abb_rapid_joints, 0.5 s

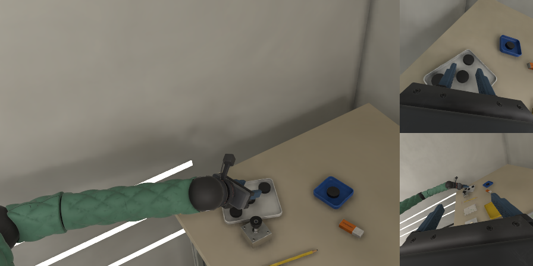R joints 53 48 -39 109 -63 47 -25, 782 -125 288, 21 96 -16, 93 -25 -26, 110. L joints 54 69 -60 106 -142 53 54, 862 511 56, 77 9 -63, 12 -99 0, 46. Torso joints 573. Camera 268 -136 1102, 42 60 -68, 77 -64 -9
T_ROB_R: MoveAbsJ [52.6,47.8,-39.2,109.1,-63.2,46.8,-24.7], vmax, fine, tool0;
T_ROB_R: g_MoveTo 110.0;
T_ROB_L: MoveAbsJ [53.5,69.3,-59.6,106.3,-142.3,53.3,54.4], vmax, fine, tool0;
T_ROB_L: g_MoveTo 46.0;
Set_torso [573.3];

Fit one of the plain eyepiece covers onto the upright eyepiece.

T_ROB_L: MoveAbsJ [52.9,69.7,-59.6,106.4,-142.7,52.6,54.8], vmax, fine, tool0;
